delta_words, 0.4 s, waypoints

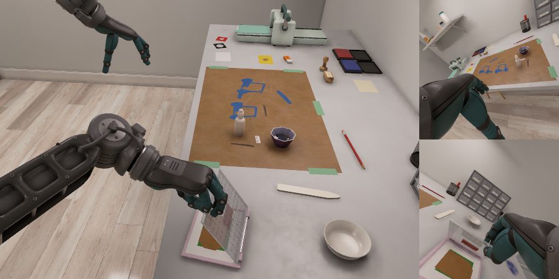R 7 476 415, 39 92 -8, 89 -40 -22, 3, tips 16 40 122, 23 57 124, 6 58 123, -10 41 58. L -222 389 851, 0 100 0, -86 0 -52, 96, tips 15 12 123, 21 -106 124, 4 -106 125, -13 -107 122. Base. Camera 1336, 1 60 80, 100 -2 0

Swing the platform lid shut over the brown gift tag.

R left 35 down 45 away 9 tipnear 4 tipright 16 open 2t500498501i501500501m500501501r500501500 L right 0 tipaway 0
